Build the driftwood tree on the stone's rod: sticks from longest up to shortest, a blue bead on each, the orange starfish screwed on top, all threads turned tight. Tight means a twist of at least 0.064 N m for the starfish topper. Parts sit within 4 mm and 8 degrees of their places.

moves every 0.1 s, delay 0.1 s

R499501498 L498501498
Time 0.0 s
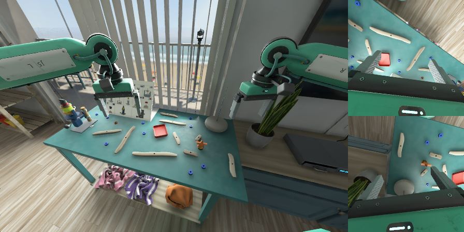C538 R570572337501600500401501489110e644532277 L451570339500600501401500488110e373527286 E493536

L500500498 B501502497
B503508488
B505517475
B509525463
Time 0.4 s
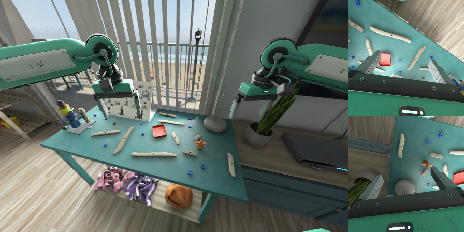C538 R570572337501600500401501489110e643532277 L451570339500600501401500488110e372527286 E493536

B512532452
B515537442
B517542435
B519546429
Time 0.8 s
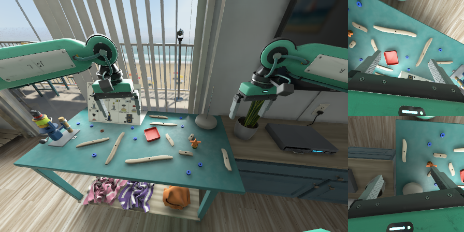C538 R570572337501600500401501488110e645532280 L451570340500600501401500488110e374527282 E493536

B519548426
B520549424
B520549424
B520548425
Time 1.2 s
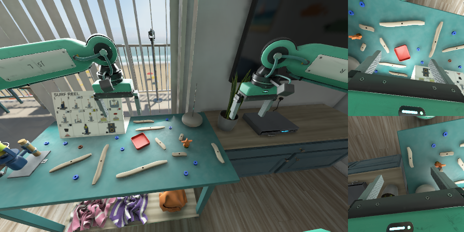C538 R570572337501600500401501489110e645532281 L451570339500600501401500488110e374527282 E493536

B518545430
B516540438
B514536445
B511529455
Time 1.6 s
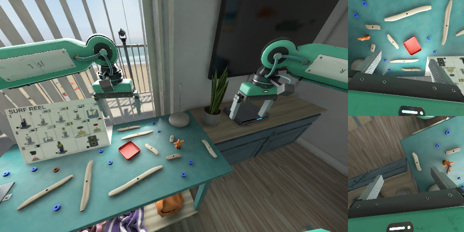C538 R570572338501600500401501489110e645532278 L451570340500600501401500488110e374527287 E493536

B507521468
B503513481
hold
hold
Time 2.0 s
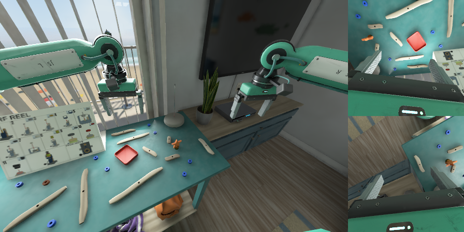C538 R573572341501600499401501489110e648533281 L454570343500600500401500488110e380527291 E493536

hold
hold
hold
hold
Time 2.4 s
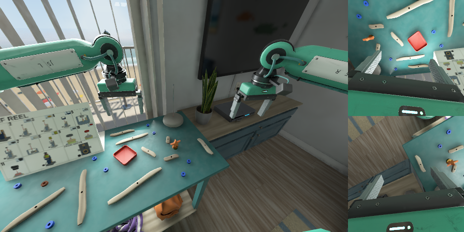C537 R572572341501600500401501488110e647533281 L453570343500600501401500488110e379527292 E493536

hold
hold
hold
hold
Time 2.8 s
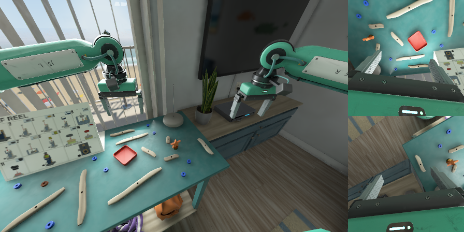C538 R572572341501600499401501489110e647533281 L453570343500600501401500488110e379527292 E493536

R496504497499501500460 L501501499
R490509496498503500460
R480515493495506500460
R470520490493509500476
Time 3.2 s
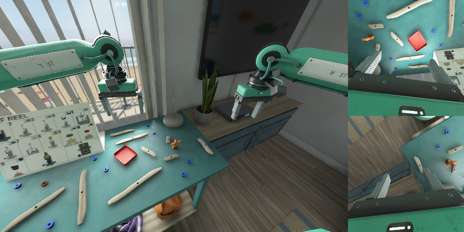C538 R569574340501600497400501492070e646532282 L453570343500600501401500488110e379527292 E493536

R463525488492510501500e468485536 L501500499
R459527487491511501500e465487538
R458528486491512501500e462490540
R457528486491513502500e460495540
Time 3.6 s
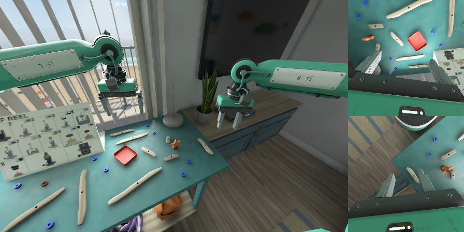C538 R552585335499599484400501508052e638529293 L453570343500600501401500488110e379527292 E493536

R457528487491512503500e459498539
R457528487490512503500e459502538
R457527487491512503500e459506537
R457528487491512504500e460510535
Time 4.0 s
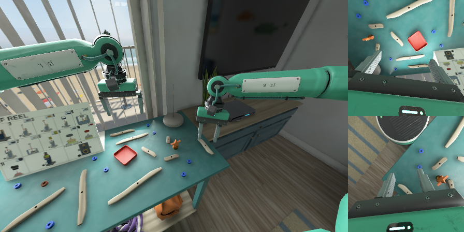C538 R533597330493595471403501526052e626528305 L453570343500600501401500488110e379527292 E493536

R456527487491512504500e459512534
R456527488492513504500e459516532
R455527488492513505500e460519530
R456528488492512506500e460522528
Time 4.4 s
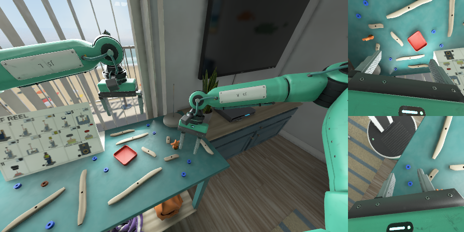C538 R513609325482590461410501543052e613532316 L453570343500600501401500488110e379527292 E493536

R456528489492512506500e461524526
R456527489492512506500e461527524
R454527489493513507500e462530522
R455527490493513507500e461532520
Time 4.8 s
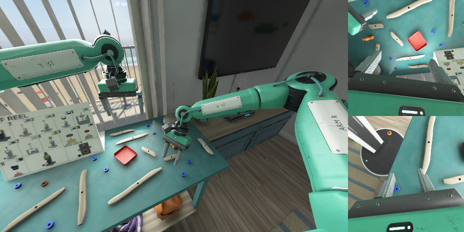C538 R491622320466582455420501561052e598543327 L454570343500600501401500488110e379527291 E493536

R455527489493513507500
R456526490494512507500
R459524491495511507500
R464521492496510507500
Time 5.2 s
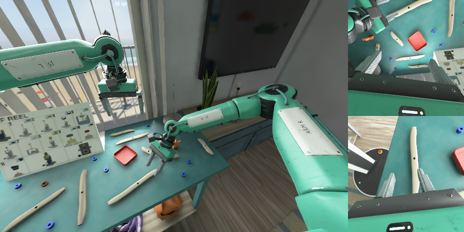C538 R471633315451574454432501574052e587555333 L454570343500600501401500488110e379527292 E493536

R475515495497508505500
R485510497498505503500e481517504
R494504499e484510503
R499501499
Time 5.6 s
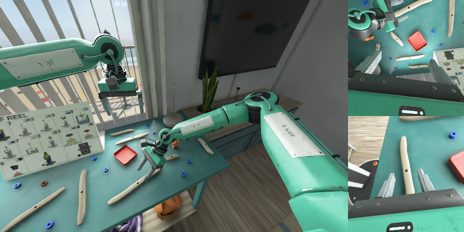C538 R463637314444570455438501578052e582559334 L454570343500600501401500488110e379526292 E493536

R501500500501501501500
hold
hold
hold
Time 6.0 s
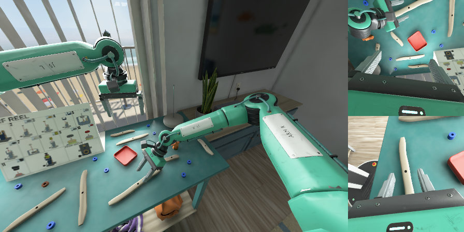C538 R463639314443570456439500579052e582561334 L454571343500600501401500488110e379527292 E493536

hold
R502501498
hold
hold
R502501499
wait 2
R498505496
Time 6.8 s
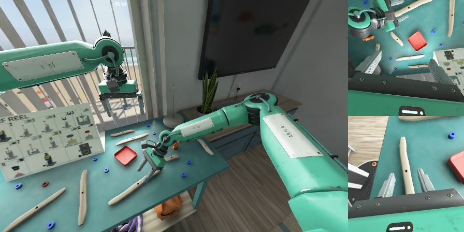C538 R463639314443570456439500579052e582561334 L454571343500600501401500488110e379527292 E493536

R494511492
R490520489
R489526488
R493525490
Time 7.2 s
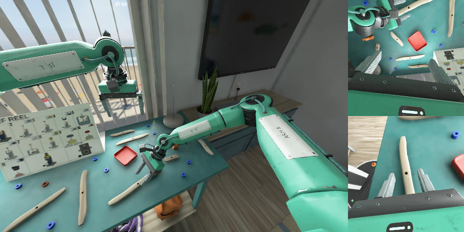C538 R461643312443570456439500579052e578564335 L454571343500600501401500488110e379527292 E493536

R498517496
R501509499
hold
R501501499
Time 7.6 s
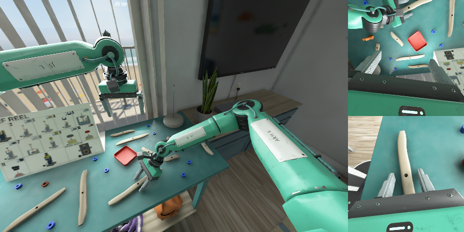C538 R458651310443570456439500579052e575569335 L454571343500600501401500488110e379527292 E493536

R501501499500500500460
R501501499500500500460
R501500499500500500460
R501500499500500500469
hold
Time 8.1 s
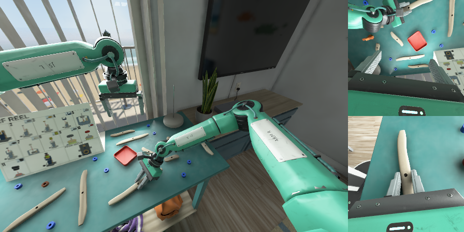C538 R458651310443569456439500579024e575569335 L454571343500600501401500488110e379527292 E493536

hold
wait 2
R502495502 L498500502500500500460
R502488507501501500500 L494500508500500500460
R501478516502504499500 L488500516500500500460
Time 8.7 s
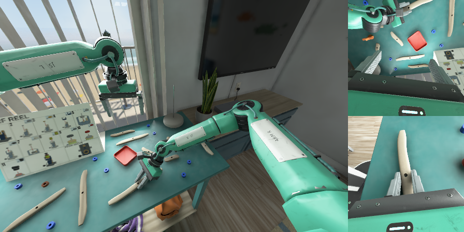C538 R458650310443569456439500579024e575569335 L453571343500600501401500488106e379527292 E493536

R501471524502508497500 L482501523500500500468
R501468529503513496500e492464499 L475501530
R502471530503516495500e488458497 L472500534
R502473529503517495500 L471500535
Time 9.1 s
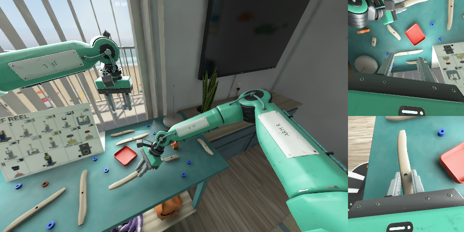C538 R459639320441573465449500586024e577555334 L445571353500600500401500488053e378530292 E493536

R502475528503517494500 L472500534e503508508
R503477527502517494500 L475500531
R503478526502518495500 L479499527
R504479526502518496500 L485500519
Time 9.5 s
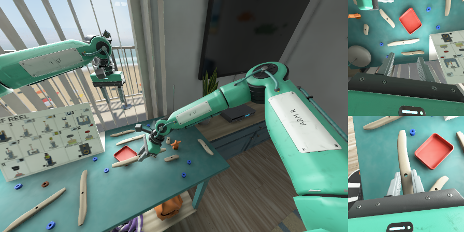C538 R460627334441580485476500597024e572529329 L431572370500600500401500488053e380532295 E493536

R504478526501518496500 L492500510
R505478526500518496500 L497500503
R505478526500518497500 L501500500
R506479526500518498500 L502500499
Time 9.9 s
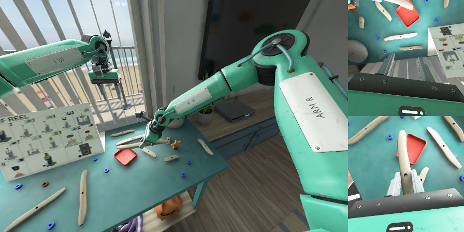C538 R461618345444583500500500600024e567516323 L427572375500600500401500488053e381533295 E493536

R506480526500518498500
R506480525500518498500
R506480525500518499500
R507481525501519500500
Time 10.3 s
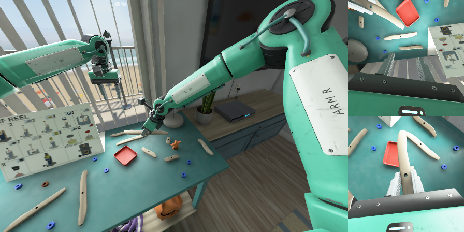C538 R463609357449585514527501596024e562504315 L427572375500600501401500488053e381533295 E493536

R508482524501519500500
R508482523501518500500
R508483523501518501500
R509483524501519501500e474501495
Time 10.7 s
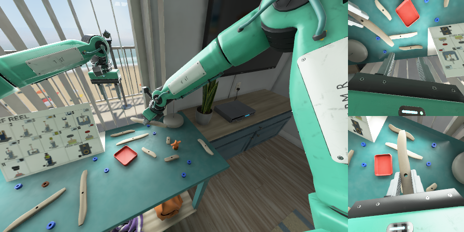C538 R466601368455584528553500585024e554495307 L427572375500600501401500488053e381533295 E493536

R509484523501519501500e481506501
R510483524502519501500e486509506
R511484524502518502500e488511509
R510484524502518502500e488513510
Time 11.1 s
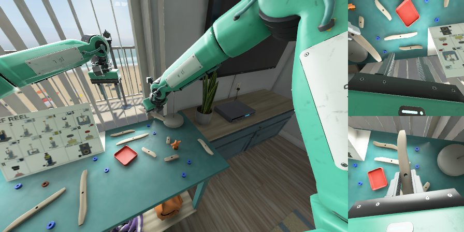C538 R469593378463583542575500566024e550492302 L427571375500600501401500488053e381532296 E493536

R510484524502519501500e487515512
R510483524503519501500e486515512
R510484523503518502500e485516513
R511485523503518502500e484518514
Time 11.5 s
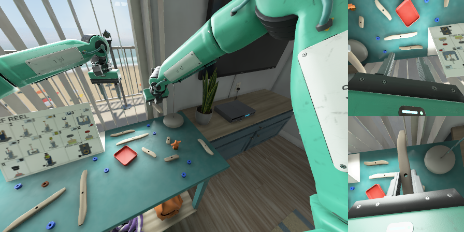C538 R473586390475581553590500543024e548492302 L427571375500600501401500488053e381532295 E493536

R511485523503519501500e483520515
R511485523504519500500e482521516
R512486522504519500500e480523517
R512486522504519501500e481526519
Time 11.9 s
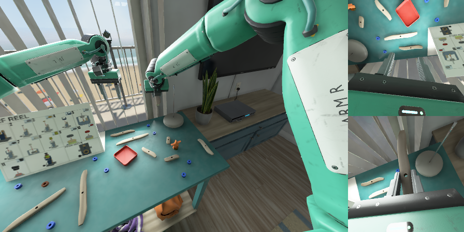C538 R478578401492578562599500513024e544494304 L427571375500600501401500488053e381532295 E493536

R512487522504518500500e483530523
R513488522504518500500e484534525
R515489522504518500500e484537526
R516489521504518499500e483540527
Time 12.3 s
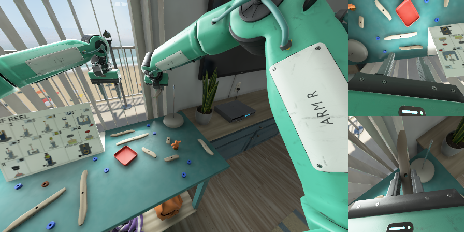C538 R482573410507575566599500489024e543499308 L427571375500600501401500488053e381532295 E493536

R517490520504518499500e481543526
R517492518504517499500e478544524
R516493515503515498500e475544521
R513495509502511499500e476539517
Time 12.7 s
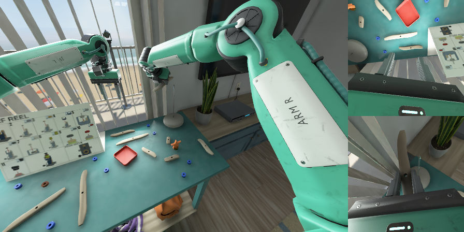C538 R488569420526571565593500463024e541508315 L427571375500600501401500488053e381532295 E493536

R509497504502507499500e478534513
hold
R503499499501501500500
hold
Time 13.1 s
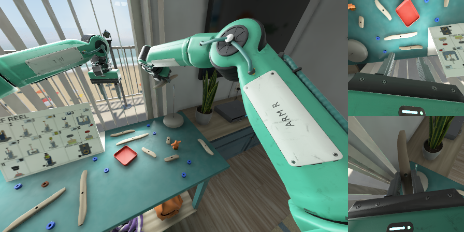C538 R491567423534569563588500452024e540514318 L427571375500600501401500488053e381532295 E493536

hold
R502501498
hold
L503500498
L504500498
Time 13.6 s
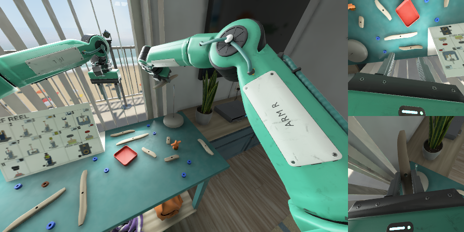C538 R491567423534569563588500452024e539514318 L428571375500600501401500488053e381532295 E493536

hold
hold
hold
R515501504e494527513
R527503509e506529518
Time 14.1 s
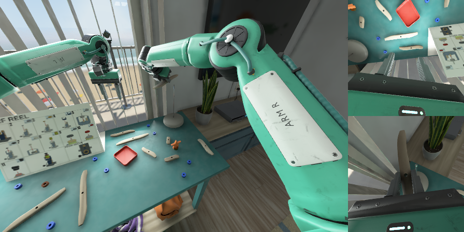C538 R491567423534569563588500452024e539514318 L428571375500600501401500488053e381532295 E493536

R529507510e507531519
R522508507e500531517
R513509502e493529513
R507509500e487527511
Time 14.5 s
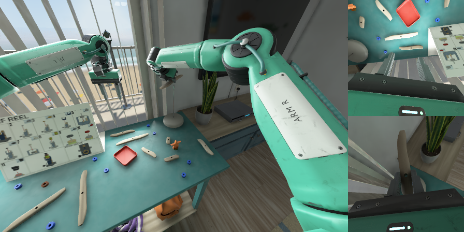C538 R500569427534570563588500452024e549518322 L428571375500600501401500488053e381532295 E493536

R503508499e484526510
R503507499e483525509
R503506498e483525508
R503506498e482525508
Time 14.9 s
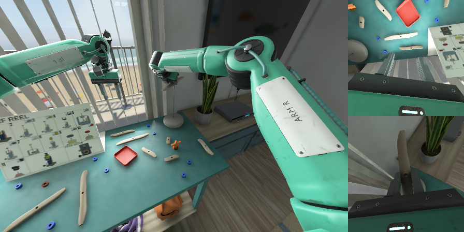C538 R502573428534569563588500452024e553521325 L428571375500600501401500488053e381532295 E493536

R502506498
R502506498
hold
hold
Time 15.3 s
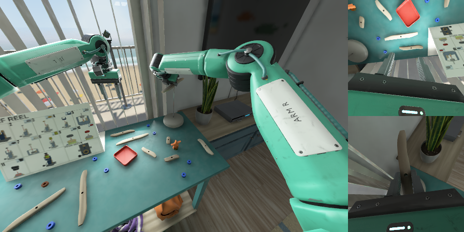C538 R502575428534569563588500452024e554523326 L428571375500600501401500488053e381532295 E493536

hold
R502506498
R502513498
R502525498
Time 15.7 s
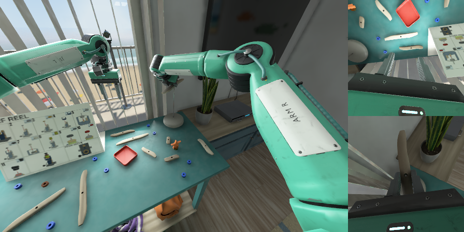C538 R502577428534569563588500452024e554524326 L428571375500600501401500488053e381532295 E493536

R502535498
R502543499
R501549498e481543512
R501550498e483548512
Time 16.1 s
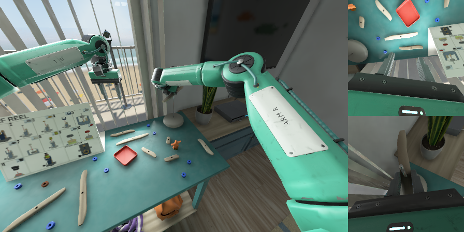C538 R502593428535569563588500452024e553530328 L428571375500600501401500488053e381532295 E493536

R502551498
R503550498
R502550498
R501549498e479552505
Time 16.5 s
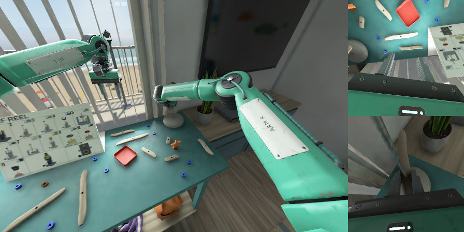C538 R502615428535569563588500452024e553543332 L428571374500600501401500488053e381532295 E493536

R502548497e480554504
R503543497
R502532498
R501520498
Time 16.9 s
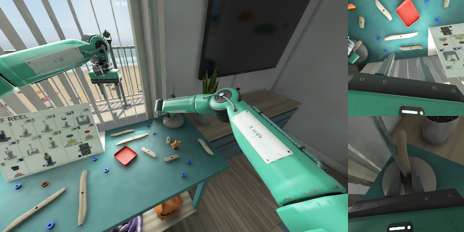C538 R502634427535569563588500452024e551557334 L428571374500600501401500488053e381532295 E493536

R502512497
R502505497
R502502498
hold
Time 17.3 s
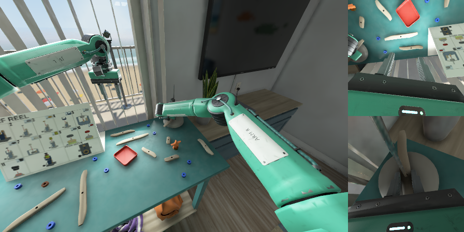C538 R502639428534569563588500452024e550561334 L428571374500600501401500488053e381532295 E493536

hold
R502501499500500500528
hold
hold
hold
